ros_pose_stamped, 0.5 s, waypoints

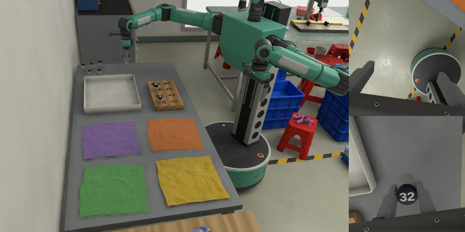R 655 -450 118, 0 -1 -100, -35 -94 1, 31. L 439 426 258, 0 -1 -100, -1 -100 1, 110. Base. Camera 1424 1222 938, -47 -67 -57, -84 54 6
right_pose: {position: {x: 0.6546, y: -0.4496, z: 0.1176}, orientation: {x: 0.984, y: -0.176, z: 0.001, w: 0.003}}
right_gripper: {position: 0.0315}
left_pose: {position: {x: 0.4394, y: 0.4264, z: 0.2576}, orientation: {x: 1.000, y: -0.005, z: 0.001, w: 0.003}}
left_gripper: {position: 0.1100}
base: {forward: 0.0000, left: 0.0000, turn_left: 0.000}

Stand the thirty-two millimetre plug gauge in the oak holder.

right_pose: {position: {x: 0.6132, y: -0.2555, z: 0.1180}, orientation: {x: 0.984, y: -0.176, z: 0.000, w: 0.002}}
right_gripper: {position: 0.0255}
left_pose: {position: {x: 0.4393, y: 0.4270, z: 0.2572}, orientation: {x: 1.000, y: -0.005, z: 0.001, w: 0.003}}
base: {forward: 0.0000, left: -0.0001, turn_left: 0.000}
